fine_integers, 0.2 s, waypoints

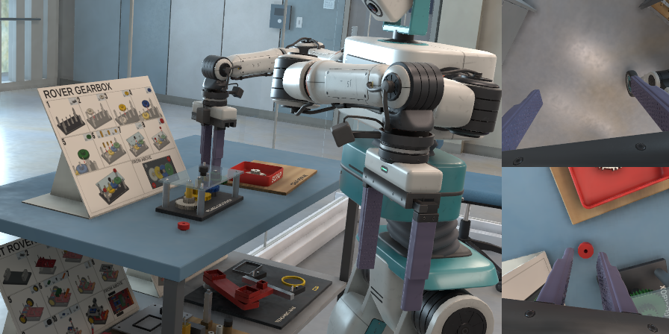R 342 -445 902, 0 0 -100, -43 90 0, 34. L 314 517 994, 0 0 -100, 0 -100 0, 128. Base. Camera 756 1340 1351, -27 -93 -23, -96 26 8
34225,-44459,90216,6883,-30648,-29,3366,31362,51656,99399,-31416,2,1,12800,0,0,0

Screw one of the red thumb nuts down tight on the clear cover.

34225,-44460,88716,6911,-30646,-24,3366,31368,51655,99398,-31416,5,2,12800,0,0,0
